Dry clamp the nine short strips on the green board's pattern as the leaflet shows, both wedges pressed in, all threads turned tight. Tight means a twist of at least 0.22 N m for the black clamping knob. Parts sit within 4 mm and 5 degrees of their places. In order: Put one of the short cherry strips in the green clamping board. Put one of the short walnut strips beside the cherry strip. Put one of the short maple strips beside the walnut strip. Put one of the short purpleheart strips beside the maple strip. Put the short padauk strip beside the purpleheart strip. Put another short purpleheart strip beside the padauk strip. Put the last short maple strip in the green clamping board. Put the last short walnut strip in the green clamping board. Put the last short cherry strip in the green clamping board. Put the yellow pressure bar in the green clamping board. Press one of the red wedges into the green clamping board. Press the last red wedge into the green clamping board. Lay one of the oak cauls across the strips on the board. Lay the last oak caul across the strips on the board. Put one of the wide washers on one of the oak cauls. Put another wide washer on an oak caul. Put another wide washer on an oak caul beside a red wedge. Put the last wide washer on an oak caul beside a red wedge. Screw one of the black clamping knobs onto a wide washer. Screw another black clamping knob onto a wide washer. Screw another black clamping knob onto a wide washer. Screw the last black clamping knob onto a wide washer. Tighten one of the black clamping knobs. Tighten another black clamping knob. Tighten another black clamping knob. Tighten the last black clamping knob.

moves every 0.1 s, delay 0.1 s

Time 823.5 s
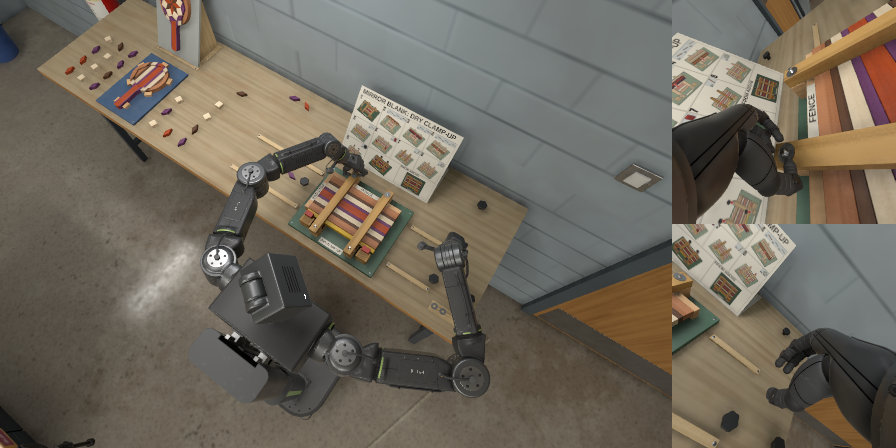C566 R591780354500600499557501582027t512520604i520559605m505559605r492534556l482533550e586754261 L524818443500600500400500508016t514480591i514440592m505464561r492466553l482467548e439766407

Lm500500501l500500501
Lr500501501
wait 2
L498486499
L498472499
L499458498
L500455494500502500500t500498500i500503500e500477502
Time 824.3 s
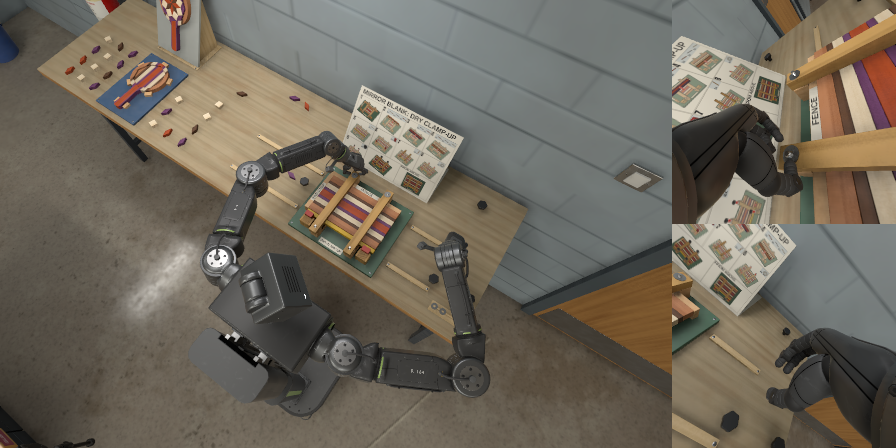C566 R591780354500600499557501582027t512520604i520559605m505559605r492534556l482533550e586754261 L524813443500600500400500508016t514481591i514440592m505464562r492467555l482467550e437763408

L505465478500508500500t500497499i500503499m500500499r500500499
L510481460499514500500t500498500i500502500m500499500r500499500
L514497445499519500500t500498499i500502499
L515505439499521500500t500500501i500500501m500500501r500500501
L516509437500522500500t500501500e511505498
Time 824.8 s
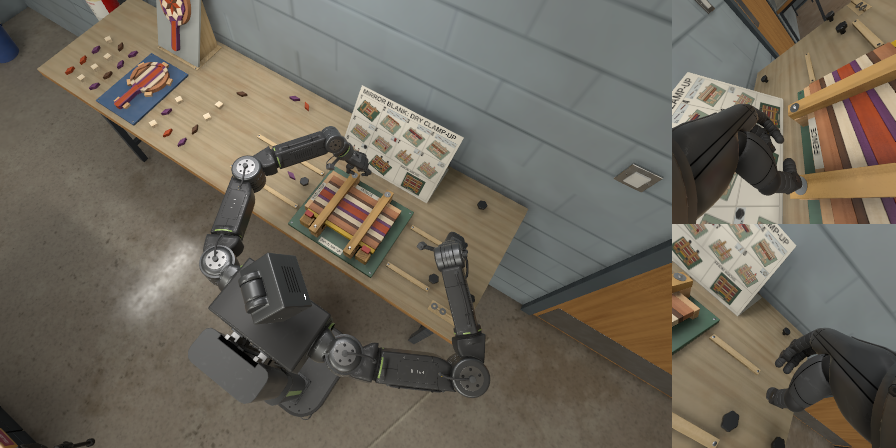C566 R591780354500600499557501582027t512520604i520559605m505559605r492534556l482533550e586754261 L528802429500600500403500524012t514478590i514443591m505463562r492466555l482467550e437759408

L516510437500522500500i500499500
L516510437499522500500
L515510440499521500500
L510507458499515500500
hold
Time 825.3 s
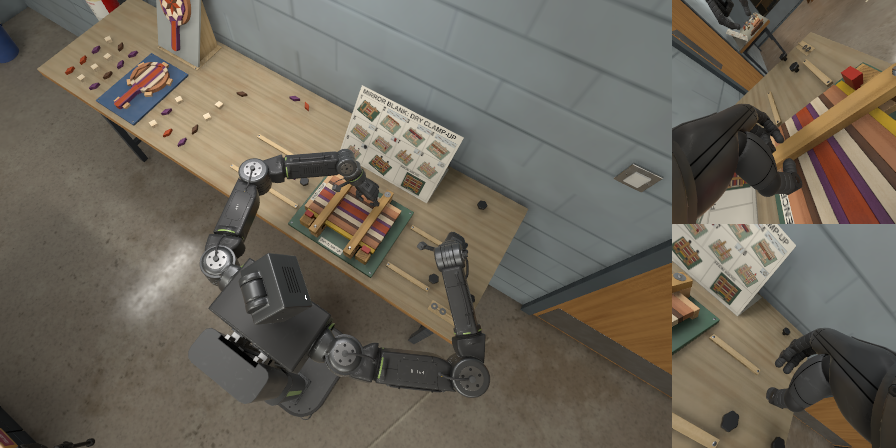C566 R591780354500600499557501582027t512520604i520559605m505559605r492534556l482533550e587754261 L534806405500600500414500551013t514479590i514442591m505463563r492466556l482467550e442761407

hold
L498499499
hold
hold
B499496500
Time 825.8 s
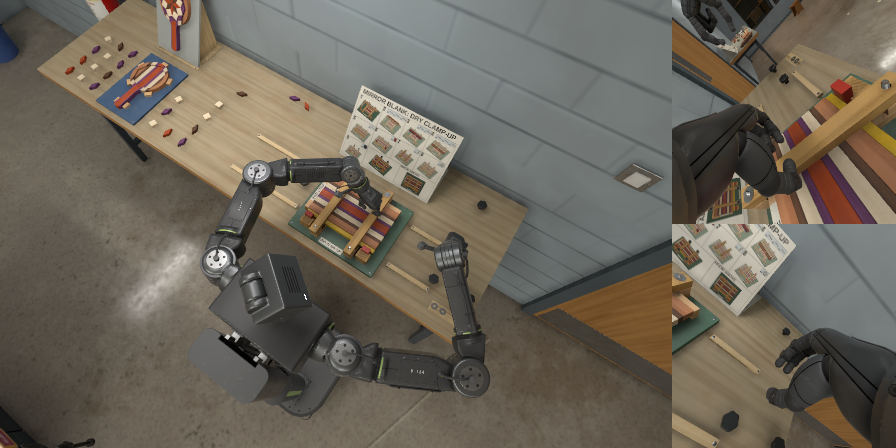C566 R591780354500600499557501582027t512520604i520559605m505559605r492534556l482533550e587754261 L536807400500600500418500557013t514479590i514442591m505463563r492466556l482467550e444762406

B496488500
B493479500
L501499496 B490471500
B487463500
B485456500
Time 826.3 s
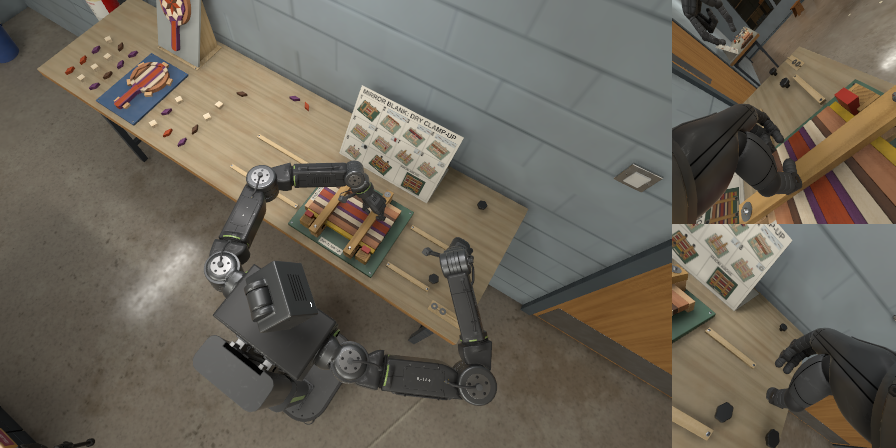C566 R597780346500600499557501582027t512520604i520559605m505559605r492534556l482533550e594754250 L541807391500600500418500557013t514479590i514442591m505463563r492466556l482467550e452762396

B483450500
B482445500
B480441501
B479438501
B479436500
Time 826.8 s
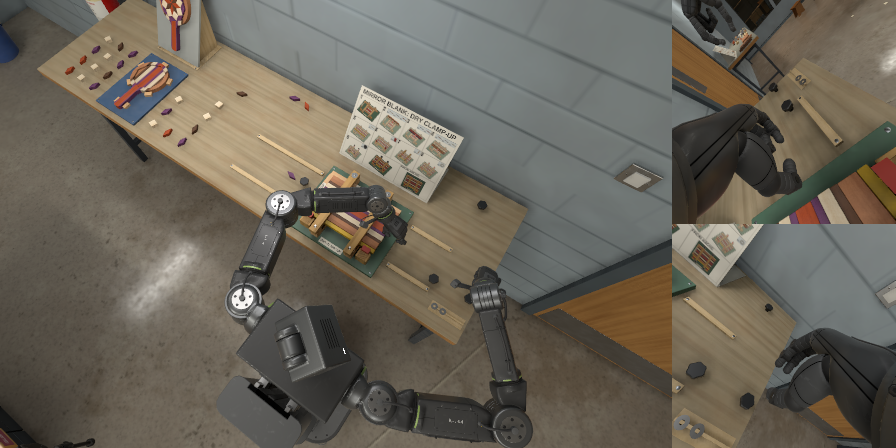C566 R613780324500600499557501582027t512520604i520559605m505559605r492534556l482533550e609754231 L557807370500600500418500557013t514479590i514442591m505463563r492466556l482467550e466762376

B479436500
B479437500
B479439500
B480442500
B482446500
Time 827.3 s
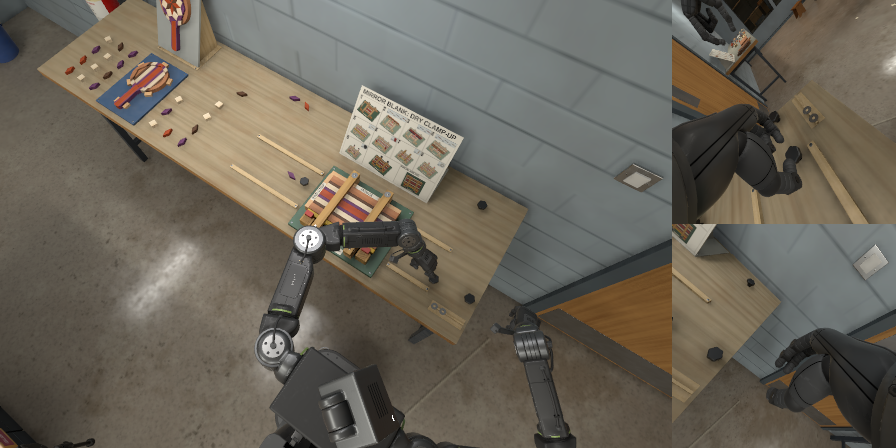C566 R635780295499600499557501582027t512520604i520559605m505559605r492534556l482533550e630754203 L579807341500600500418500557013t514479590i514442591m505463563r492466556l482467550e488762348

B484451500
B486458500
B488465500
B491473500
B494481501
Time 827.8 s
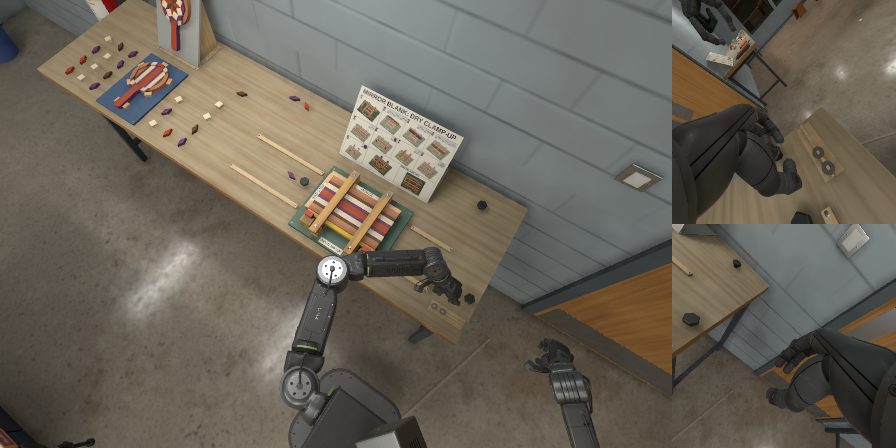C566 R652780273499600500557501582027t512520604i520559605m505559605r492534556l482533550e647754180 L596807319500600500418500557013t514479590i514442591m505463563r492466556l482467550e505762324

B497490500
hold
hold
hold
hold
